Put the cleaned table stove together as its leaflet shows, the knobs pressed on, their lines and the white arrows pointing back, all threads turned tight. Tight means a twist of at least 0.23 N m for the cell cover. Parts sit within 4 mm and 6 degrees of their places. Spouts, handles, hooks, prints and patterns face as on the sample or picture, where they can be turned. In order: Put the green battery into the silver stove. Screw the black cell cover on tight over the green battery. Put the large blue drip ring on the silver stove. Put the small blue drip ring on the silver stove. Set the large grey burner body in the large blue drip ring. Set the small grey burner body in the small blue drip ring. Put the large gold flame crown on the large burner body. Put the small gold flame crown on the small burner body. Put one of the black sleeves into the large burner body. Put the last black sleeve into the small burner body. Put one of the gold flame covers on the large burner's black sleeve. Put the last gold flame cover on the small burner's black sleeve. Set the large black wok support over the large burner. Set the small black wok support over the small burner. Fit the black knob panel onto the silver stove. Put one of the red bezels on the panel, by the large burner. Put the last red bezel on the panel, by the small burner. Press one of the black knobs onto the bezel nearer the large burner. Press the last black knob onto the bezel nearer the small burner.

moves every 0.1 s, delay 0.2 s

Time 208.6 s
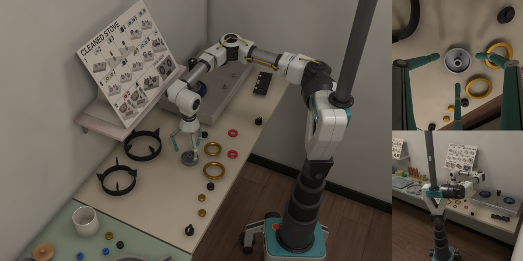C545 R494844563500600500599500483096t500445700i548527699m453528700e541759638

R501525499500502500500
R502522499
R501515499500501500500
R501508499
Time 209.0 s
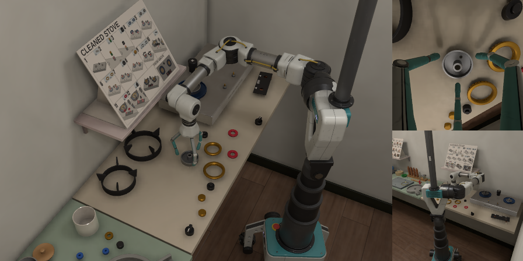C545 R494851563500600500598500480096t500445700i548527699m453528700e540763638

hold
hold
hold
hold
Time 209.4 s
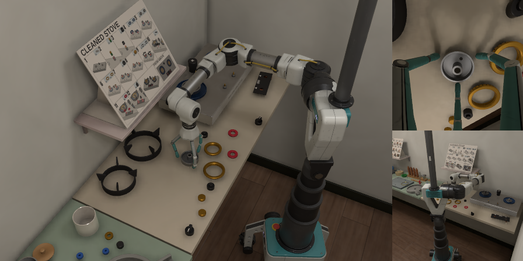C545 R494855563500600500598500479096t500445700i548527699m453528700e540765637

Rt500504500i495498500m504497500
hold
Rt500505500i496497500m504497500
Rt500505500i496497500m504498500
Rt500505500i496497500m504498500
Rt500505500i496498500m504498500
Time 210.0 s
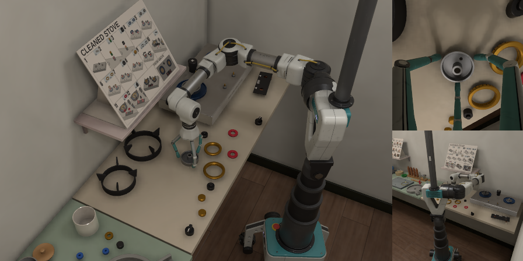C545 R494855564500600500598500479087t500450700i543525699m457525700e540765637

Rt500505500i496498500m504497500
Rt500501500i499499500m501499500
Rt500508499i490494499m510494499
Rt500516497i480488496m520488496
Rt500521496i474485494m527485494
Rm526485494
R501493499
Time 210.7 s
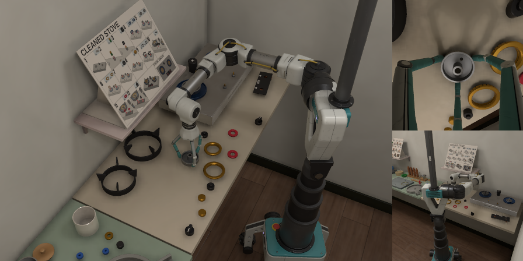C545 R494855564500600500598500479075t500457699i538522699m461523700e540765637

R501484499i474484494
R501475499
R501471499
R501474499
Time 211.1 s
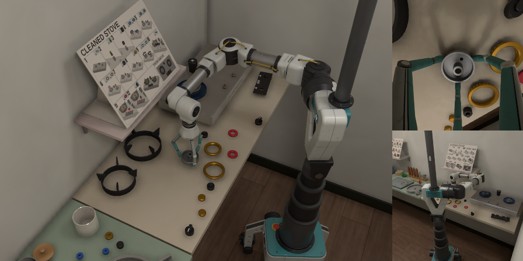C545 R494852564500600500598500479075t500457699i538522699m462523699e540764638

R501482499
hold
hold
hold
